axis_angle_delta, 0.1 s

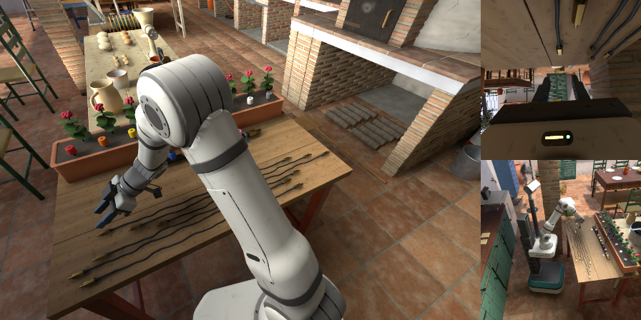R 413 450 884, -21 79 -58, -96 -27 -1, 42. Base. Camera 3 131 1446, 68 -16 -71, -23 -97 0

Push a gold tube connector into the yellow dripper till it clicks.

position: 0.0 -0.1 -2.2; rotation: 0.32 0.41 -0.86 0.9
base: 0.0 0.0 0.0
